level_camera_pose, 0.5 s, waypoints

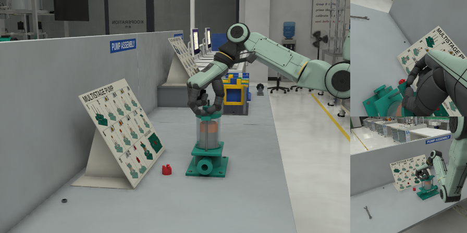R 89 264 1323, 1 100 1, -94 1 -35, 0, tips 20 42 129, 26 68 132, 8 54 85, -13 50 75. Base. Camera 448, 0 20 98, 100 1 0
R522566581501600501406501465000t500500500i500500500m500500500r500500500 B500500500

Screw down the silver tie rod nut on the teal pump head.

R522566581500600500406500466006t503496500i499505499m500500499r500500499
